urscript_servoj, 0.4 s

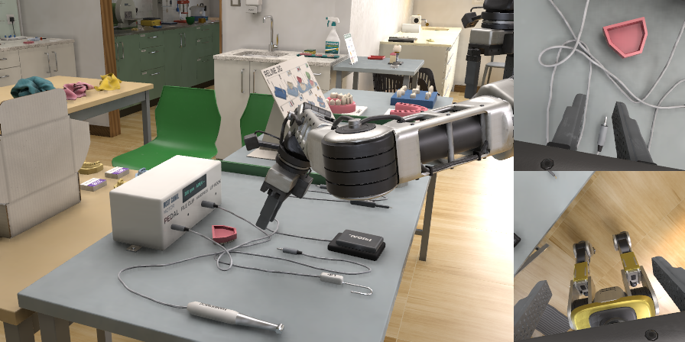R joints 117 20 -78 114 -58 98 -81, 278 -24 301, 0 0 -100, 0 -100 0, 110. L joints 25 83 -33 117 60 -77 69, 407 428 76, 31 21 -93, 57 -82 0, 30. Torso joints 435. Camera -377 977 494, 79 -53 -32, -55 -83 1
servoj([2.0336, 0.3544, -1.3656, 1.9907, -1.0191, 1.7052, -1.4211]) # right
rq_move(0) # right
servoj([0.4435, 1.4422, -0.5824, 2.0473, 1.0452, -1.3524, 1.2006]) # left
rq_move(185) # left
set_torso([0.435])

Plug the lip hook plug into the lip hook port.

servoj([0.3721, 1.4842, -0.6176, 2.3177, 0.9633, -1.3911, 1.4648]) # left
